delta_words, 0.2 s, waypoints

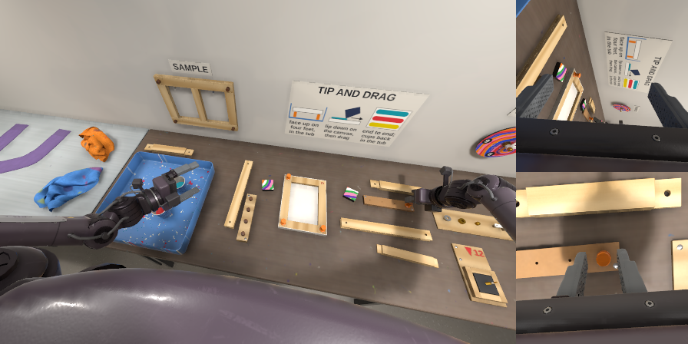R 597 709 358, 7 93 37, 98 0 -18, 34. L -207 563 365, 69 26 67, 19 -97 18, 110. Base. Camera 766, 0 82 57, 100 0 0

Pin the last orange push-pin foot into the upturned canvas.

R down 14 L right 0 B500500500
